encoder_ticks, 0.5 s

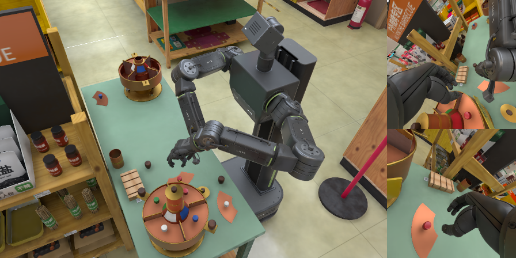R joints 105 -11 -121 84 79 -82 130, 498 83 110, 0 -1 -100, 83 -56 0, 30, tips 12 18 104, 20 61 105, 6 60 105, -8 34 55, -18 32 50. L joints 121 60 -107 107 108 -59 0, 512 197 313, 0 0 -100, -69 72 0, 10, tips 12 -28 104, 20 -51 105, 6 -51 105, -9 -34 56, -19 -34 49. Torso joints 666. Base. Camera 775 791 1170, -30 -61 -74, -90 44 1
3239,1924,675,3004,2942,1120,3528,30,12,18,104,20,61,105,6,60,105,-8,34,55,-18,32,50,3429,2726,835,3261,3277,1381,2042,10,12,-28,104,20,-51,105,6,-51,105,-9,-34,56,-19,-34,49,666,0,0,2048

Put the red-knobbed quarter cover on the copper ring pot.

3121,1886,665,2919,2846,1129,3522,29,12,18,104,20,61,105,5,60,105,-8,34,55,-18,32,50,3428,2726,834,3262,3276,1383,2043,10,12,-27,104,20,-51,105,5,-51,105,-9,-34,55,-18,-34,49,667,0,0,2048
